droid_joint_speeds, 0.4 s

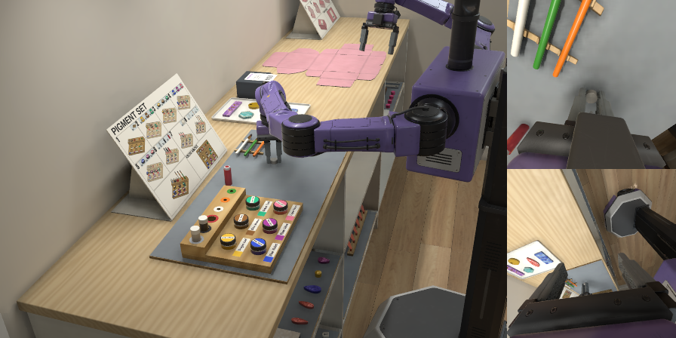R joints 137 89 69 105 71 133 69, 401 -393 236, 2 39 -92, -100 6 0, 94. L joints 89 29 86 83 -58 -104 26, 555 109 25, 0 0 -100, -87 -49 0, 22. Torso joints 673. Base. Camera -207 1497 885, 45 -75 -49, -87 -49 -6

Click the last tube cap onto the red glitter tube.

[0.01, -0.01, 0.01, -0.01, -0.01, 0.02, -0.01, 0.00, 0.21, 0.08, 0.06, 0.01, 0.28, -0.25, 0.05, 0.79, -0.007, 0.000, 0.000, 0.000]
